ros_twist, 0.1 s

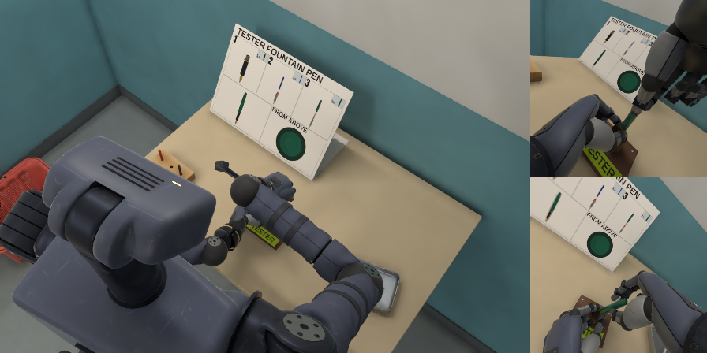R 493 8 137, 0 0 -100, 96 -28 0, 12, tips 14 33 124, 24 61 126, 6 59 124, -10 41 64, -22 39 58. L 489 11 63, 58 -65 -50, -74 -67 0, 0, tips 16 -37 124, 16 -56 126, 7 -45 63, -10 -44 55, -22 -42 51. Base. Camera -85 -263 1274, 47 24 -85, 45 -89 0

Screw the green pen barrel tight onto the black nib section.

right_twist: {linear: {x: -0.011, y: -0.002, z: -0.002}, angular: {x: -0.01, y: -0.03, z: 2.06}}
right_gripper: {position: 0.019}
right_thumb: {thumb_x: 0.000, thumb_y: 0.000, thumb_z: 0.000}
right_index: {index_x: 0.000, index_y: 0.000, index_z: 0.000}
right_middle: {middle_x: 0.000, middle_y: 0.000, middle_z: 0.000}
right_ring: {ring_x: 0.000, ring_y: 0.000, ring_z: 0.000}
right_little: {little_x: 0.000, little_y: 0.000, little_z: 0.000}
left_twist: {linear: {x: 0.000, y: 0.000, z: 0.000}, angular: {x: 0.00, y: 0.00, z: 0.00}}
left_gripper: {position: 0.000}
left_thumb: {thumb_x: 0.009, thumb_y: -0.029, thumb_z: -0.030}
left_index: {index_x: 0.020, index_y: 0.030, index_z: -0.030}
left_middle: {middle_x: 0.000, middle_y: 0.000, middle_z: 0.000}
left_ring: {ring_x: 0.000, ring_y: 0.000, ring_z: 0.000}
left_little: {little_x: 0.000, little_y: 0.000, little_z: 0.000}
cmd_vel: {linear: {x: 0.000, y: 0.000}, angular: {z: 0.00}}
